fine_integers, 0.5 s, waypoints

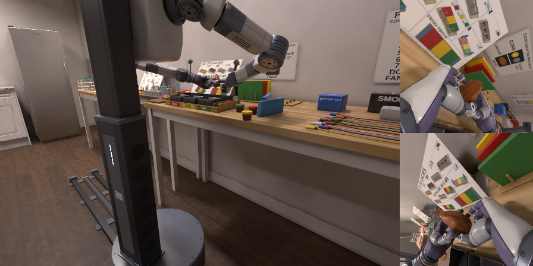R 596 5 977, 8 100 -5, 91 -9 -40, 25, tips 15 19 124, 14 74 125, 6 43 64, -9 41 58, -21 41 52. L 606 19 996, 5 -100 -6, -90 -7 42, 34, tips 15 -13 125, 15 -78 125, 6 -45 62, -10 -43 56, -22 -42 51. Base. Camera -541 -670 1069, 77 56 -30, 58 -82 -4
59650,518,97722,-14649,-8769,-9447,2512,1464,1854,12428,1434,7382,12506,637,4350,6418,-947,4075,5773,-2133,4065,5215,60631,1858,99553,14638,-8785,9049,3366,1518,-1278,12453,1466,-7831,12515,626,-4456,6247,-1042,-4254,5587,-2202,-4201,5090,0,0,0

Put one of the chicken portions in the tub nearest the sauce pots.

59681,481,97766,-14648,-8769,-9456,1070,1588,3592,12063,1697,5480,12060,637,4450,6261,-952,4088,5764,-2101,4066,5202,60631,1858,99553,14639,-8788,9047,4574,1511,-486,12464,1471,-8887,12514,626,-4359,7319,-1026,-4098,6411,-2131,-3961,5622,3,-32,-7
